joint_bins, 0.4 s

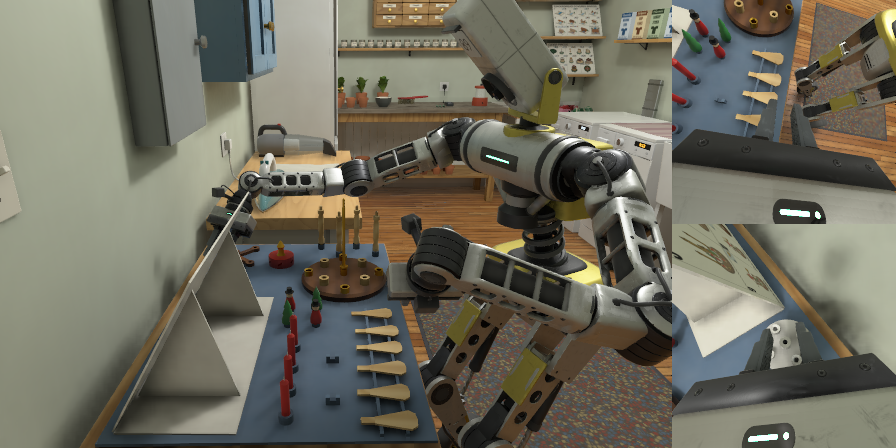R joints 61 28 -31 38 -103 62 -62, 695 -288 85, 55 48 -68, 72 -69 10, 33. L joints 48 51 -37 97 -70 97 -69, 405 188 162, -23 -66 -71, -94 33 0, 21. Torso joints 369. Base. Camera 768 796 562, -32 -88 -35, -94 34 0

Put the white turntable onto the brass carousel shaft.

120 127 135 127 135 119 140 76 128 128 128 128 128 128 128 48 128 128 128 128
